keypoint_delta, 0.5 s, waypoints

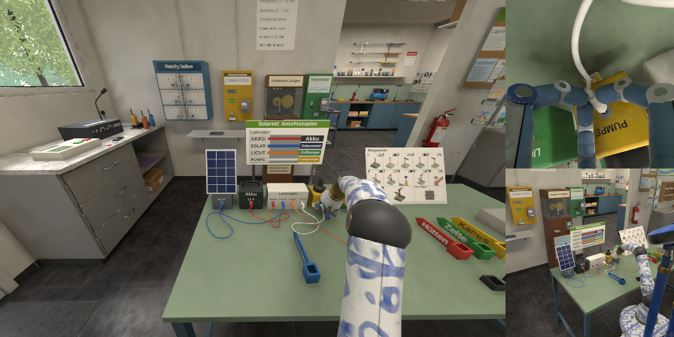R 341 537 648, -1 86 50, -54 -43 73, 8, tips 0 -10 131, 13 8 132, -10 0 130. Base. Camera 1328, 0 45 90, 100 0 0

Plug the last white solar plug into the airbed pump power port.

R500498496495492516504497504t500508495i486490490m512500493 B500500500
